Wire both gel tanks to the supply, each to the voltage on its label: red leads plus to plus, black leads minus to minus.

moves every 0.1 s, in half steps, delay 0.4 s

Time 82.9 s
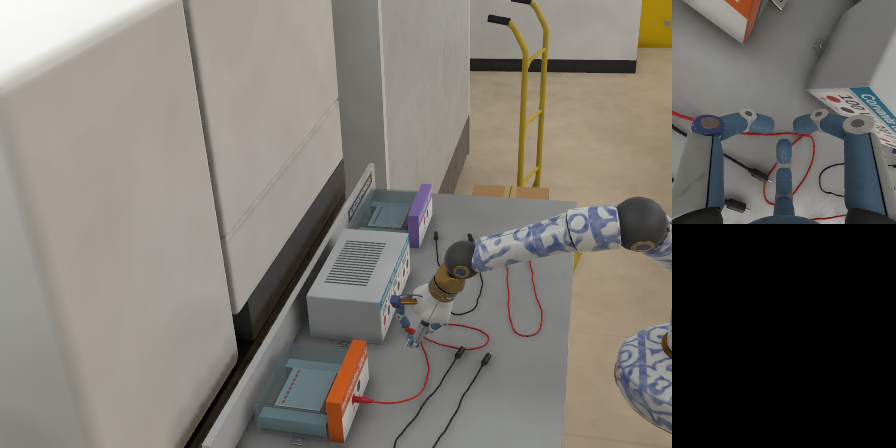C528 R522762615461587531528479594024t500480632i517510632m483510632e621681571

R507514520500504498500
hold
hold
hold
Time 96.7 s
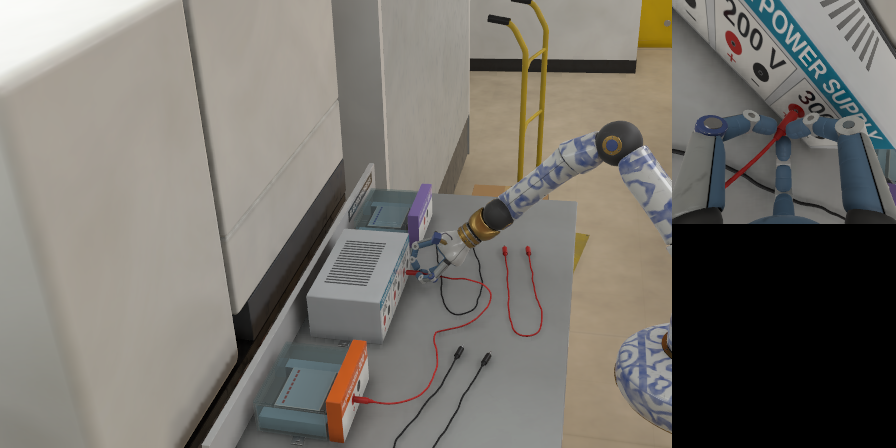C528 R531768683420560504496489599013t500483632i510506629m486507632e638678656

Rt500505500i497499501m504498500
R498500500t500505500i497498501m504498500
Rt500505500i496497500m504498500
R498500500t500504500i496497500m504498500
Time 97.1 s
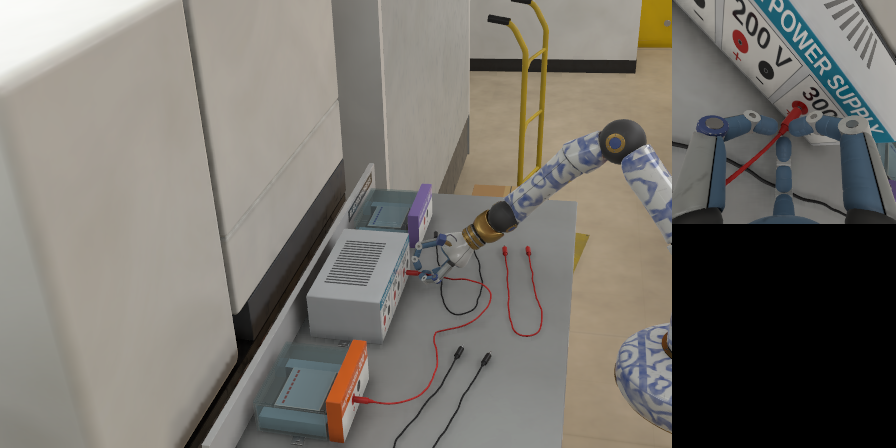C528 R532768683419559504496488599016t500484632i513508631m486508632e639678656

R498500502t500499500i500499500m504498500
R496500502t500506495i491495493m509495493
Rt500514490i482490485m518490484
R496500500t500518486i479488479m522488478
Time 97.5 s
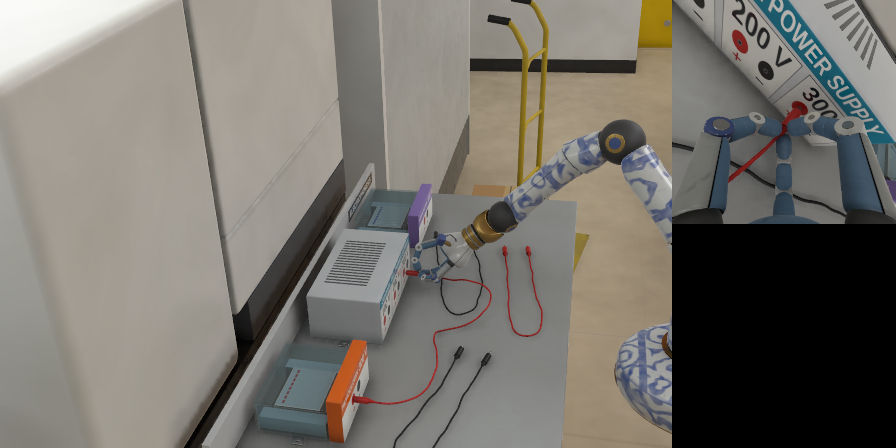C528 R532769683419559504496488599009t500488632i511507633m489506633e639678656

R494498502t500519485i481489481m523486476
R492498501t500521482i480488479m525484472
R488496501m526484471
R486496503
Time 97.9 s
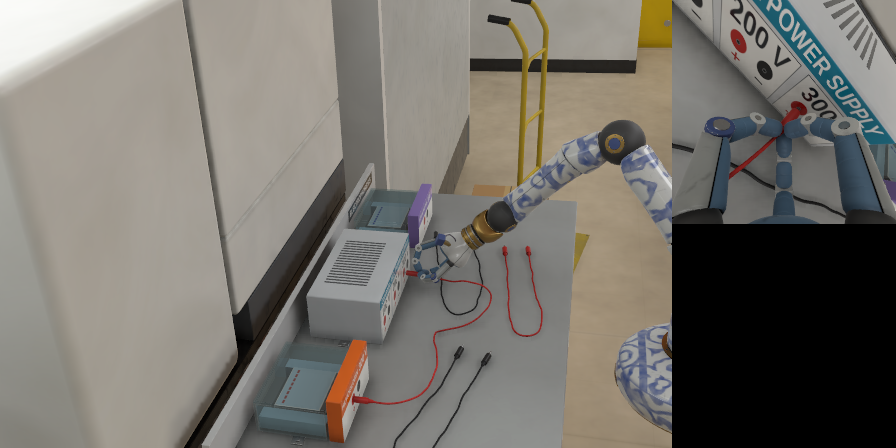C528 R531769683419559504496488599002t500490632i505503629m491506633e638679656

R486496503
R484496503
R484496505
R482498505
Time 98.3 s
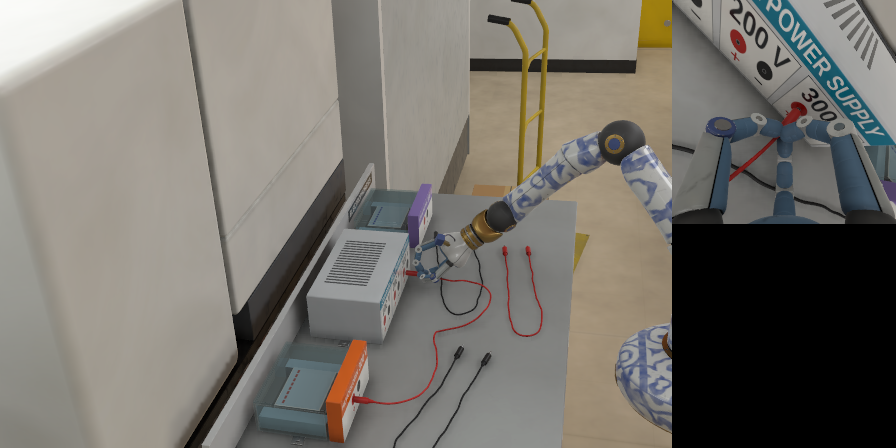C528 R531769683420559503496488599001t500490632i503502628m491506633e638679656

R480498505
R476498506
hold
hold
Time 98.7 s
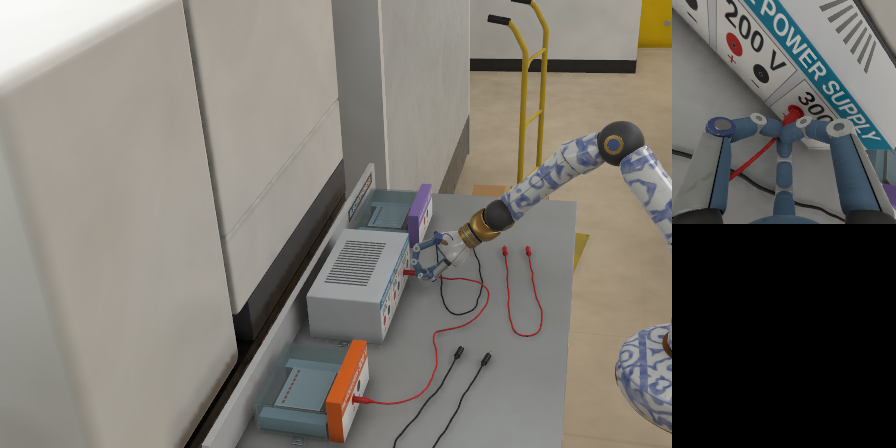C528 R530768683420560503496488599000t500490633i503502628m491506633e637679656

R488500501i482490481m526485472e501506508
R498500496500500500500t500516488i488493489m520489481e510500507
R506496494t500502496i502501500m505497494
R517486491500498496500t500492500i513508504m494504499
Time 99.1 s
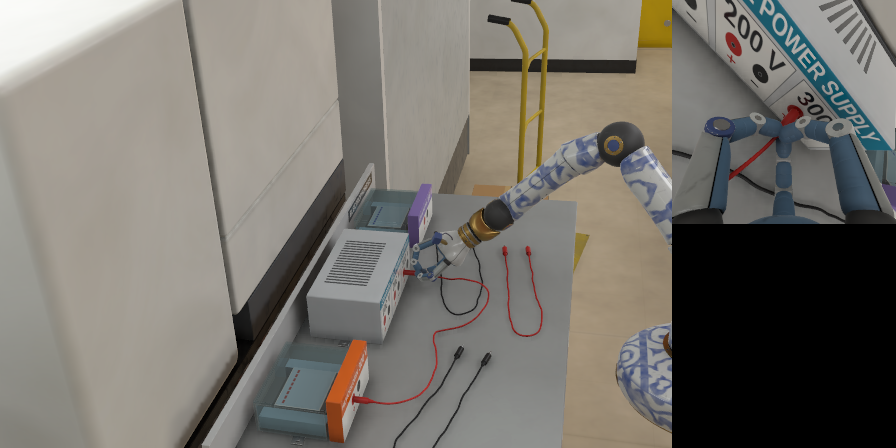C528 R530768683420560503496488599001t500489632i503501627m490505632e637680656

R535470488501494486500t500489501i514508505m491504500
R547462481502494474500t500490502i512507504m490505501
R548466467502504464500t500496500m495503501
R541472453505516460500
